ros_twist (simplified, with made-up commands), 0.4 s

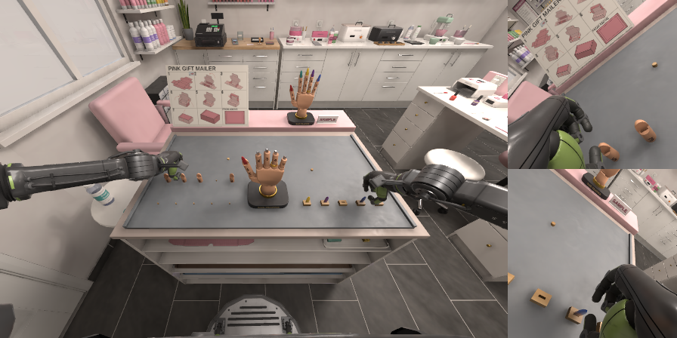R 435 -397 63, -1 0 -100, 100 -10 -1, 8, tips 17 30 106, 18 64 108, 6 43 74, -10 40 66, -21 39 59. L 562 279 61, 20 0 -98, -98 -1 -20, 11, tips 18 -28 106, 18 -66 107, 6 -43 74, -10 -40 66, -22 -39 60. Base. Head -1 46. Camera 103 -2 543, 70 -1 -72, -2 -100 0

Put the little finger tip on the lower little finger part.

right_twist: {linear: {x: 0.000, y: 0.000, z: 0.000}, angular: {x: 0.00, y: 0.00, z: 0.00}}
right_gripper: {position: 0.009}
right_thumb: {thumb_x: 0.000, thumb_y: 0.000, thumb_z: 0.000}
right_index: {index_x: 0.000, index_y: 0.000, index_z: 0.000}
right_middle: {middle_x: 0.000, middle_y: 0.000, middle_z: 0.000}
right_ring: {ring_x: 0.000, ring_y: 0.000, ring_z: 0.000}
right_little: {little_x: 0.000, little_y: 0.000, little_z: 0.000}
left_twist: {linear: {x: 0.000, y: -0.002, z: -0.002}, angular: {x: 0.00, y: 0.00, z: 0.00}}
left_gripper: {position: 0.011}
left_thumb: {thumb_x: 0.000, thumb_y: 0.000, thumb_z: 0.000}
left_index: {index_x: 0.000, index_y: 0.000, index_z: 0.000}
left_middle: {middle_x: 0.000, middle_y: 0.000, middle_z: 0.000}
left_ring: {ring_x: 0.000, ring_y: 0.000, ring_z: 0.000}
left_little: {little_x: 0.000, little_y: 0.000, little_z: 0.000}
cmd_vel: {linear: {x: 0.000, y: 0.000}, angular: {z: 0.000}}
head: {pan: 0.00, tilt: 0.00}
